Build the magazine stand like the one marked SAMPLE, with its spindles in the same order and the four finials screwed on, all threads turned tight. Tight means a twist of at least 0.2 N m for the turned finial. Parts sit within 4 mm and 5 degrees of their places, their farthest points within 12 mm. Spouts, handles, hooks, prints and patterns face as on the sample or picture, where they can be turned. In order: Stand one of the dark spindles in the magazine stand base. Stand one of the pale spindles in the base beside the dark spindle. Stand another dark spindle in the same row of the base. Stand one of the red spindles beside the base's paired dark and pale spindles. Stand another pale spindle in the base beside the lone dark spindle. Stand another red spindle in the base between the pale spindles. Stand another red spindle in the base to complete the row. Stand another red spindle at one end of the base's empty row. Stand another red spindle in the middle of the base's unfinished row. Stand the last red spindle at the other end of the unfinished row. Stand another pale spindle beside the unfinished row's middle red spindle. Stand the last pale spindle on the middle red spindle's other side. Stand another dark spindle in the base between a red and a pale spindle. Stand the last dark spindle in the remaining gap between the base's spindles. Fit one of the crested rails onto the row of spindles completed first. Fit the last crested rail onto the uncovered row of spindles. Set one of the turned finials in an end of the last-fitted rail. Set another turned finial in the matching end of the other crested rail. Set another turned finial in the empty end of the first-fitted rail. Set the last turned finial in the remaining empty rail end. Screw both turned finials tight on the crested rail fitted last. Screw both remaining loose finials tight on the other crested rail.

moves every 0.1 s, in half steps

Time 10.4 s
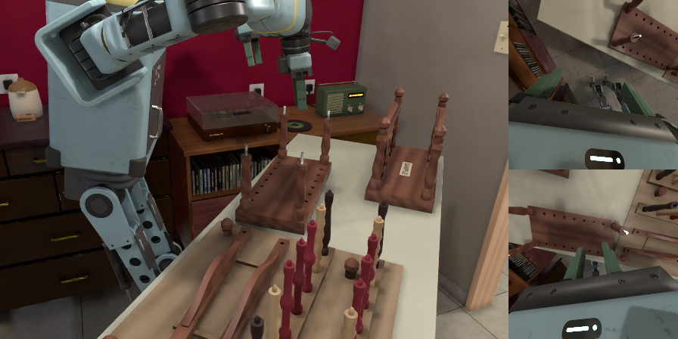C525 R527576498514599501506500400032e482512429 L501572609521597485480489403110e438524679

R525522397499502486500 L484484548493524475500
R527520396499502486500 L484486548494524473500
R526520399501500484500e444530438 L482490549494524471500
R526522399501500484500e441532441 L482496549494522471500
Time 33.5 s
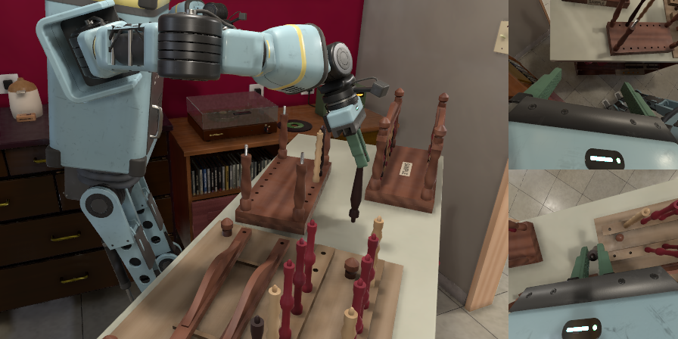C525 R557592452539591484462500408016e476528416 L492577632552577463442500419110e394548683

R456486601
R456488601
R456494601
R455500599
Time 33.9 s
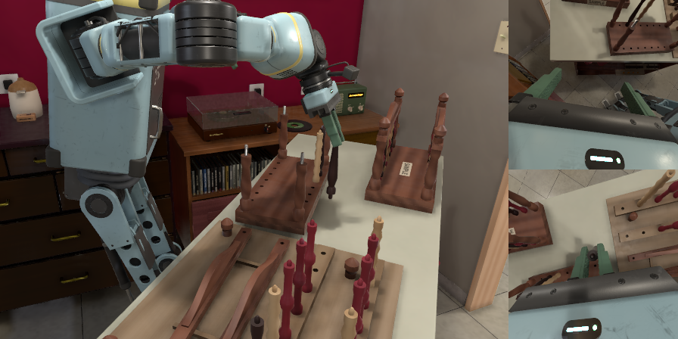C525 R546589476539591484462500408016e482525423 L492577632552577463442500419110e394548683

R457514597e538490553
R460528592500498500500
R470542570
R479550545
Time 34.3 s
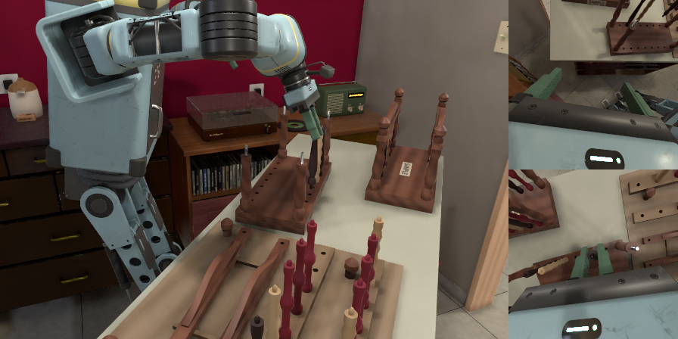C525 R538594495539591484462500407016e490525434 L492577632552577463442500419110e394548683

R490542522
R497528507
R500514500
hold
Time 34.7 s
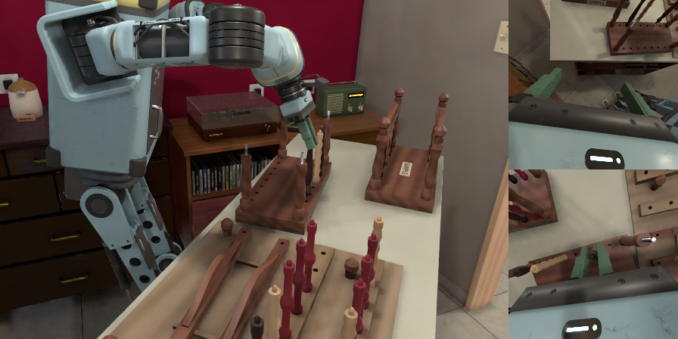C525 R537601497539591484462500407016e492528437 L492577632552577463442500419110e394548683

hold
hold
R500506500
R498514498
R498516498
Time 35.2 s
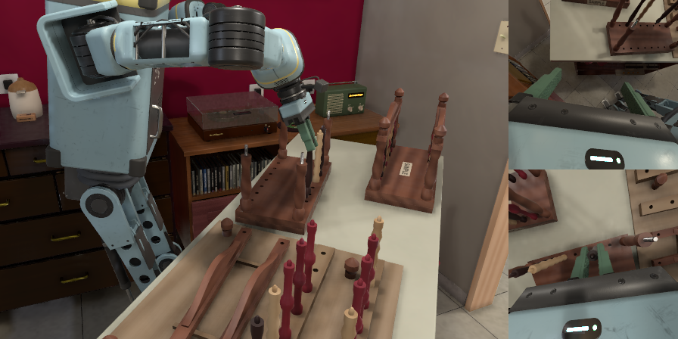C525 R536602497539591484462500407016e492529437 L492577632552577463442500419110e394548683

R500514500
R500516500
R500518500
R500522500
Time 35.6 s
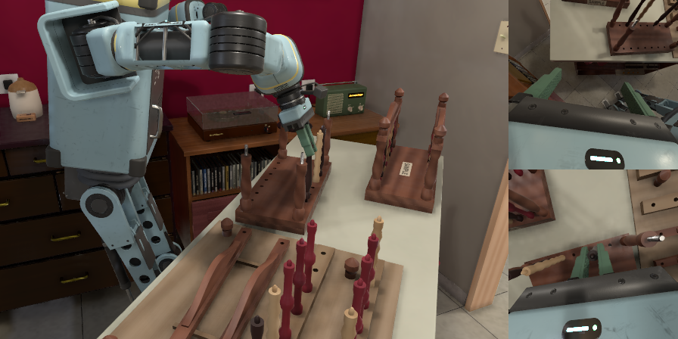C525 R536606497539591484462500407016e493530437 L492577632552577463442500419110e394548683

R500528500
R502532498
R504530497
R504522497
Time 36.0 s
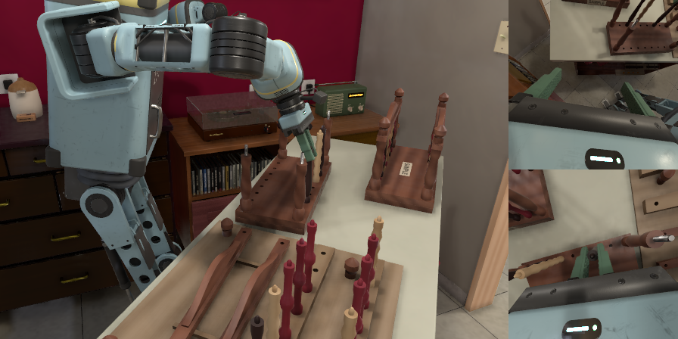C525 R537609497540591484462500407016e493532438 L492577632552577463442500419110e394548683

hold
hold
hold
R500512498
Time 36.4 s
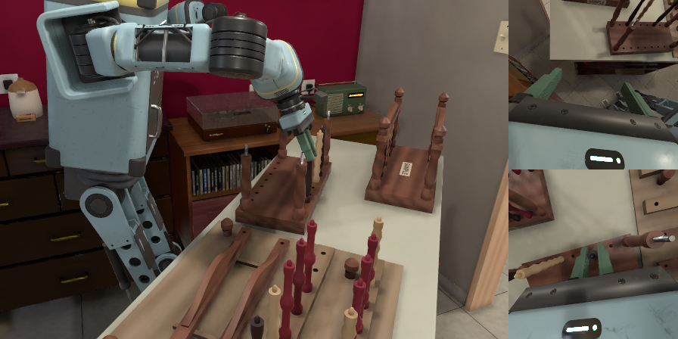C525 R537609497540590484462500407016e493532438 L492577632551577463442500419110e394548683

R500504500500500502516
R500502500
hold
hold
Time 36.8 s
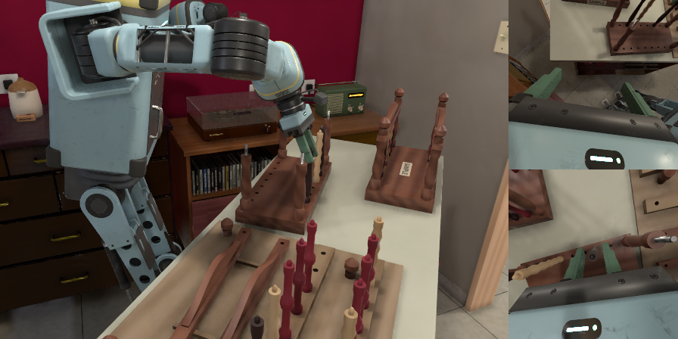C525 R537609497539591484462500407032e493533438 L492577632552577463442500419110e394548683

hold
hold
hold
R500492500
R498478498
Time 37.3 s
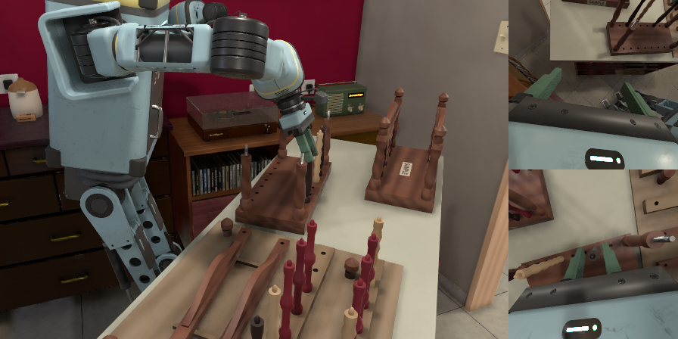C525 R537609497539591484462500407032e493532438 L492577632552577463442500419110e394548683

R498460492e492472489
R497448478
R494444450
R492446422
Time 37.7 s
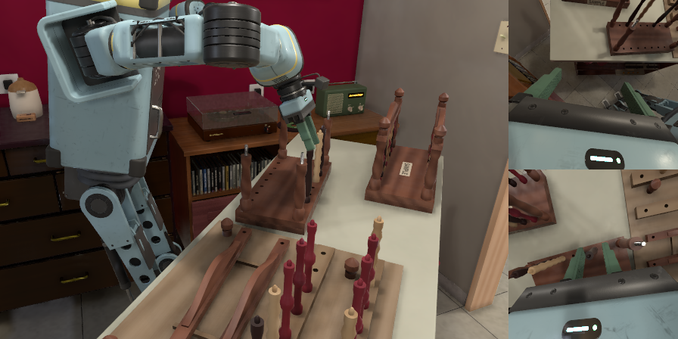C525 R536598492539591484462500407032e489526432 L492577632552577462442500419110e394548683

R490460404
R491470398
R490480394
R490486392e422508431
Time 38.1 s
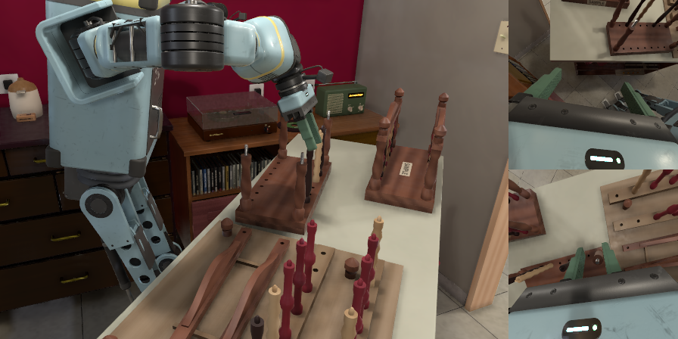C525 R534591471539591485463501407032e474526415 L492577632552577463442500419110e394548683

R490490392
R490488392500502500500
R489490390
R489488390
